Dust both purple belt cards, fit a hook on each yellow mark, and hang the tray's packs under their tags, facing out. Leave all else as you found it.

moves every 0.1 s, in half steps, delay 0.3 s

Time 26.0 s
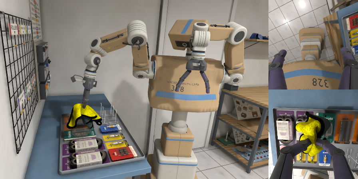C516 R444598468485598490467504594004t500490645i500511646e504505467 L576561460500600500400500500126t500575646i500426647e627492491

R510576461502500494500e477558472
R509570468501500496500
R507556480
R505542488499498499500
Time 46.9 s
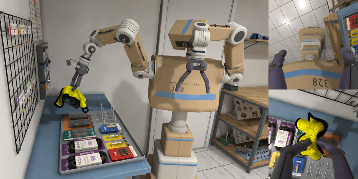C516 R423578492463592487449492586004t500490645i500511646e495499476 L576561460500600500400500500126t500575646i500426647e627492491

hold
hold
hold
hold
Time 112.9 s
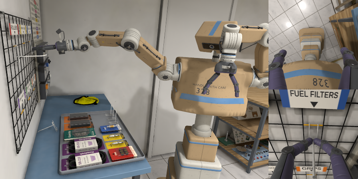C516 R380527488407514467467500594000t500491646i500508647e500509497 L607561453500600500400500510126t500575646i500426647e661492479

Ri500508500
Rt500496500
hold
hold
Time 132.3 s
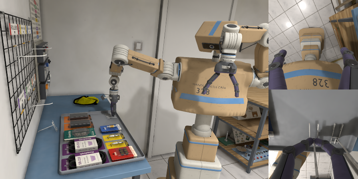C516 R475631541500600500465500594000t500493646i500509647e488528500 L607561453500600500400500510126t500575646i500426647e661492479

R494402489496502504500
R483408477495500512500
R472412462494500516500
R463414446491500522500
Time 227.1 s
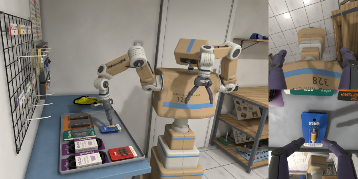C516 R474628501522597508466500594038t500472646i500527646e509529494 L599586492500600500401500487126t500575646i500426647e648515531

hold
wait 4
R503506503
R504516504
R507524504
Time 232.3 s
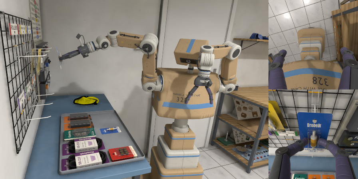C516 R407537497412537469466500594022t500481645i500520646e524513511 L599586492500600500401500487126t500575646i500426647e648515531

Ri500485495
hold
hold
hold
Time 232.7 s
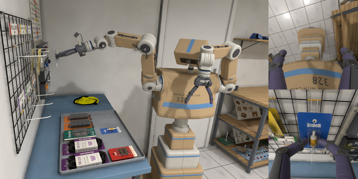C516 R404535497411533468466500594023t500481646i500520646e521513510 L599586492500600500401500487126t500575646i500426647e648515531

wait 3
R501498501
R497500500499500501500
R492504501
R486506498499498501500
R483506495499498504500
R478506494499500504500
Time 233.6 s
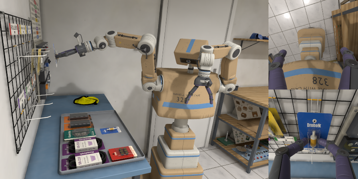C516 R404536496411532468466500594023t500481646i500520646e520514510 L599586492500600500401500487126t500575646i500426647e648515531

R471504490498500506500
R462504488496500507500
R457502486498500509500
R455502487498500509500t500511496i500483494
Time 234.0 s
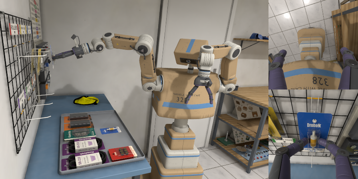C516 R399538494410530467466500594023t500481646i500520646e516515509 L599586492500600500401500487126t500575646i500426647e648515531

R465500491496500507500
R480498496498500506500t500513495i500480492e479508500
R493496499t500512496i500482493
Rt500510497i500485495
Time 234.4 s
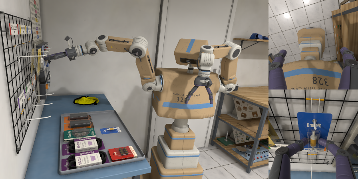C516 R389539491409525467466500594023t500481646i500520646e508519507 L599586492500600500401500487126t500575646i500426647e648515531

hold
hold
Rt500505498i500492497
Rt500500499i500499500
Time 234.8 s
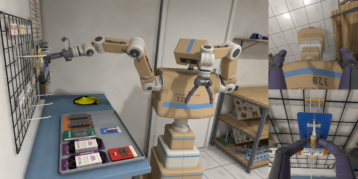C516 R387539490409523466466500594023t500480646i500520646e507519508 L599586492500600500401500487126t500575646i500426647e648515531

Rt500498500i500502500
Rt500496500i500504500
Rt500493500i500507500
hold
Rt500497500i500503500
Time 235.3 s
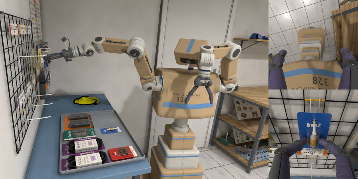C516 R387539490409523466466500594028t500478646i500522646e507519508 L599586492500600500401500487126t500575646i500426647e648515531

Ri500501500
hold
hold
R503498503
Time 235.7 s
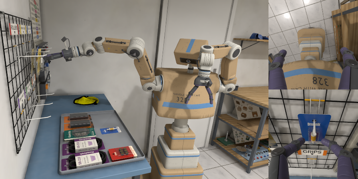C516 R387539490409523466466500594038t500472646i500527646e507519508 L599586492500600500401500487126t500575646i500426647e648515531

hold
R507498504
R515498508
R531498514
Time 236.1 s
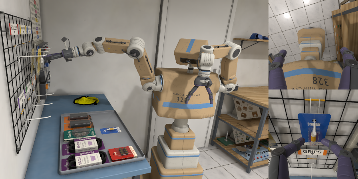C516 R387539490409523466466500594038t500472646i500527646e507519507 L599586492500600500401500487126t500575646i500426647e648515531

R551496521
R568500526500500497500
R580510528501500493500e561482501
R584526526506500484500e563484505
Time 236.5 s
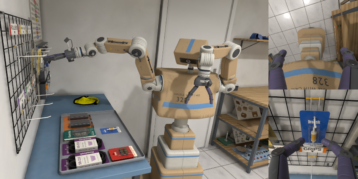C516 R393540493409522466466500594038t500472646i500527646e512518507 L599586492500600500401500487126t500575646i500426647e648515531

R581544521508500475500e554490502
R576564514512500465500e545496500
R573578508516500458500e531498498
R570584506517500454500e520502496
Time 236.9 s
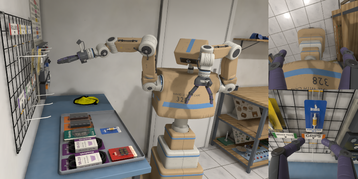C516 R410546497411532467466500594038t500472646i500527646e526514507 L599586492500600500401500487126t500575646i500426647e648515531

R568586507517500454500e511504494
R570588506517500454500e504506493
R570588506517500454500e495506490
R570590506518500452500e488506489
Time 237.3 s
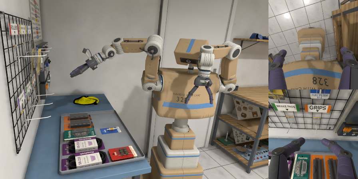C516 R426565498426561473466500594038t500472646i500527646e531515506 L599586492500600500401500487126t500575646i500426647e648515531

R570590506518500452500
R568590504517500454500
R568590504517500454500
R565588505517500454500
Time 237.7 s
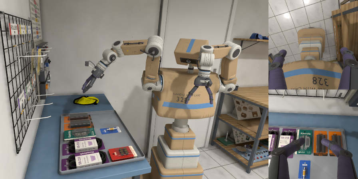C516 R441585499451585482466500594038t500472646i500527646e530516504 L599586492500600500401500487126t500575646i500426647e648515531

R567588506516500452500
R567590506514500454500
R568592504516500455500e441530482
R561582503516500458500
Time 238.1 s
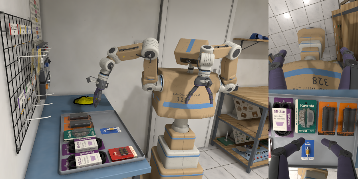C516 R454603500478597492466500594038t500472646i500527646e525519501 L599586492500600500401500487126t500575646i500426647e648515531

R557572502512500462500
R543556503510500471500
R530538505506500481500
R519518503504500490500
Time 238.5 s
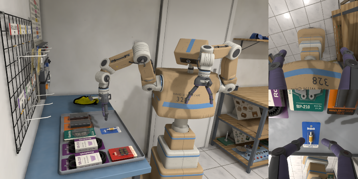C516 R470624500513599505466500594038t500472646i500527646e511527496 L599586492500600500401500487126t500575646i500426647e648515531

R509506502501500496500
hold
hold
hold
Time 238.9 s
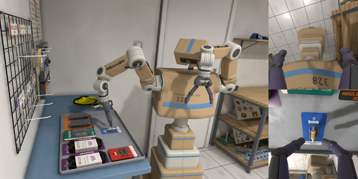C516 R474630501522597508466500594038t500472646i500527646e507530494 L599586492500600500401500487126t500575646i500426647e648515531

R503502503
R506512505
R509524505
R510532506
R510532506
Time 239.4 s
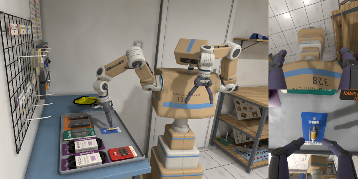C516 R474631501523597508466500594038t500472646i500527646e506531494 L599586492500600500401500487126t500575646i500426647e648515531

R509526505
R504516504
R503508503
hold
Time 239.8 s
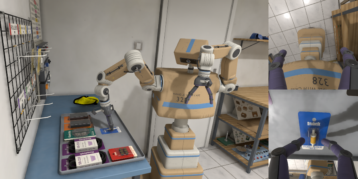C516 R476639502523597508466500594038t500472646i500527646e505536491 L599586492500600500401500487126t500575646i500426647e648515531

hold
Rt500504500i500496500
hold
Rt500504500
Rt500504500i500496500
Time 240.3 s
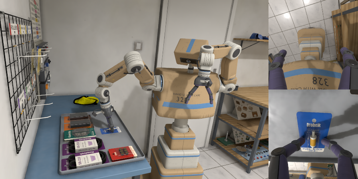C516 R476640502523597508466500594038t500473646i500527646e505537491 L599586492500600500401500487126t500575646i500426647e648515531

Rt500504500
Rt500505500i500496500
Ri500496500
Rt500505500
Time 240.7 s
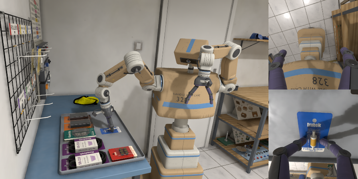C516 R476640502523597508466500594029t500477646i500522646e504536491 L599586492500600500401500487126t500575646i500426647e648515531

Rt500503499i500495499
Rt500512496i500483494
Rt500520491i500471486
Rt500523490i500468484
R503494503t500523490i500468484
R502484504
R500470503t500520492i500471487
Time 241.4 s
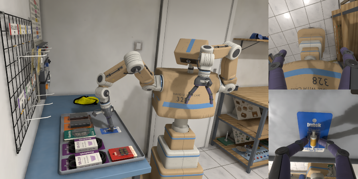C516 R476640502523597508466500594022t500481645i500519646e504537491 L599586492500600500401500487126t500575646i500426647e648515531

R500454503t500513495i500479492
R493436502498500506500t500509497i500485495e523460523
R483422501495500512500e531452528
R470412500494500519500e540454527
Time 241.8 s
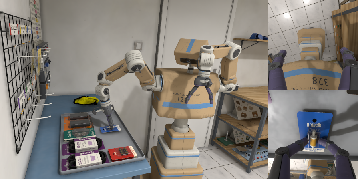C516 R476635502522597508466500594022t500481645i500520646e507533492 L599586492500600500401500487126t500575646i500426647e648515531

R457410500492500527500t500513495i500481493e546460527
R446410500488500535500t500515494i500478491
R439406499485500538500t500517493i500475490
R439408499487500539500t500520491i500472487
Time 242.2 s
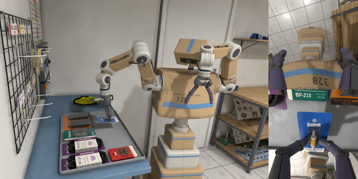C516 R471620501512599504466500594023t500481646i500520646e513525497 L599586492500600500401500487126t500575646i500426647e648515531

R436408500485500541500t500518493i500474489
R435406498485500541500t500519492i500472488
R436408500485500541500t500521490i500469485
R438410501485500541500t500523490i500468484e525486517
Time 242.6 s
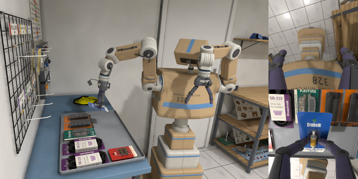C516 R455598501480598492466500594022t500481645i500519646e525517503 L599586492500600500401500487126t500575646i500426647e648515531

R436408500485500541500e518488516
R435406498484500542500t500522490e513492512
R435408498486500543500e509494508
R436408500486500543500
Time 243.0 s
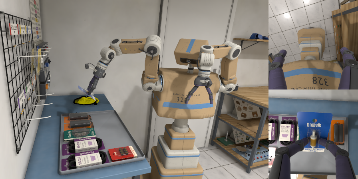C516 R440578500453586483466500594021t500481645i500519646e530514508 L599586492500600500401500487126t500575646i500426647e648515531

R436410500484500542500
R436410500484500542500
R435408498484500542500
R439416497485500538500
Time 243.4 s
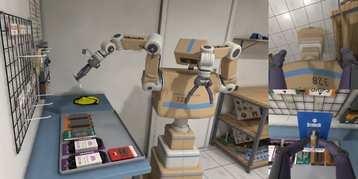C516 R427561499432569475466500594021t500481645i500519646e531513510 L599586492500600500401500487126t500575646i500426647e648515531

R442428499488502535500
R453446499490500526500
R464462498494500519500e479502503
R477478499495500512500
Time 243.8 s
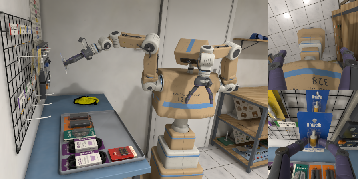C516 R412542498416544469466500594021t500481645i500519646e527512511 L599586492500600500401500487126t500575646i500426647e648515531

R489488501t500520492i500471487
R497494500t500513495i500479492
Rt500509497i500485495
hold
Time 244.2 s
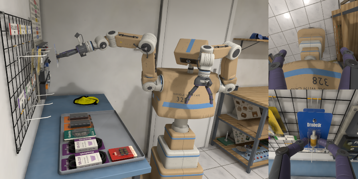C516 R405536497411533468466500594021t500481645i500519646e522512511 L599586492500600500401500487126t500575646i500426647e648515531

R502498504
hold
hold
R500498503
R497500500501500499500
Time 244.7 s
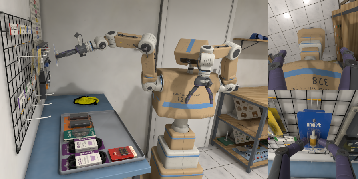C516 R404536497411532468466500594023t500480646i500520646e522512511 L599586492500600500401500487126t500575646i500426647e648515531

R491502498
R487504497500500497500
R484506497
R480506496497500503500
R473504492498500509500
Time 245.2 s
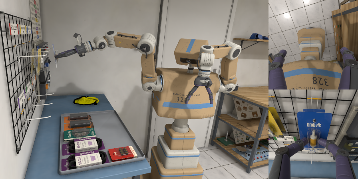C516 R403536496411533468466500594023t500480646i500520646e520513511 L599586492500600500401500487126t500575646i500426647e648515531

R468504491498500511500
R473502492496500510500
R483502495495500509500
R493498499
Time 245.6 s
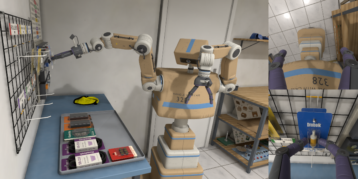C516 R397538494410531468466500594023t500480646i500520646e514515509 L599586492500600500401500487126t500575646i500426647e648515531

hold
hold
hold
Rt500505498i500492498
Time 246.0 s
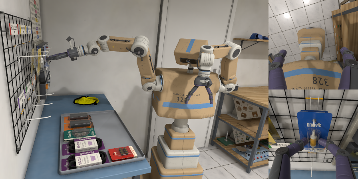C516 R393539493409526467466501594023t500480646i500520646e512517508 L599586492500600500401500487126t500575646i500426647e648515531

Rt500499500i500499500
Rt500498500i500502500
Rt500496500i500504500
Rt500490500i500511500
Rt500478500i500522500
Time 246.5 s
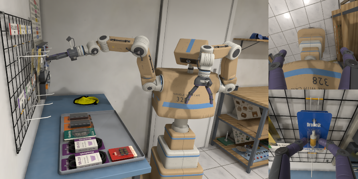C516 R393539493409526467466500594026t500478646i500521646e512517508 L599586492500600500401500487126t500575646i500426647e648515531

Rt500480500i500520500
hold
hold
hold
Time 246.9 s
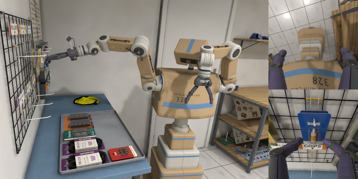C516 R393539493409526467466500594064t500459646i500539647e512517508 L599586492500600500401500487126t500575646i500426647e648515531

hold
hold
R502498504
hold
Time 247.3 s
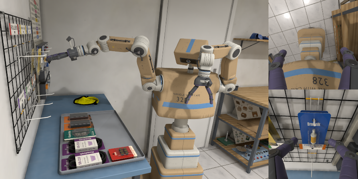C516 R393539493409526467466500594073t500455646i500544646e512517508 L599586492500600500401500487126t500575646i500426647e648515531

R507498504
R519498509
R536500513501500499500
R555504517501500496500e541488502
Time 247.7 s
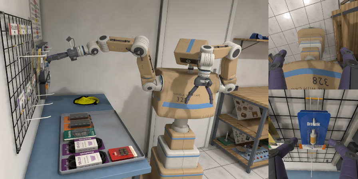C516 R393539493409526467466501594073t500454646i500544646e512517508 L599586492500600500401500487126t500575646i500426647e648515531

R570514511505500488500
R581528499509500478500
R583542485514500467500
R580558470514500457500
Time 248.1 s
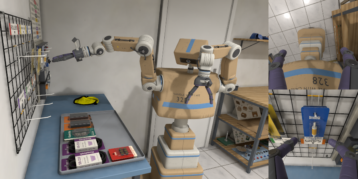C516 R402541495410528467466501594073t500454646i500544646e518515508 L599586492500600500401500487126t500575646i500426647e648515531

R578568460517500451500
R580572456518500449500e518506492
R578572457517500454500e509504492
R580574456516500455500e504506490
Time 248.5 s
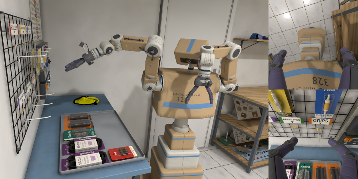C516 R420552490420552471466501594073t500454646i500544646e530515506 L599586492500600500401500487126t500575646i500426647e648515531

R580574456516500458500
R580572456515498459500
R578572457513500464500
R575572457512500465500
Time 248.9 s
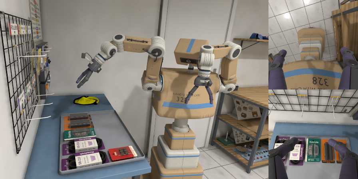C516 R437569480442578479466500594073t500454646i500544646e534516504 L599586492500600500401500487126t500575646i500426647e648515531

R578574457511500467500
R577572456510500471500
R580576456508500473500
R578574457508500475500
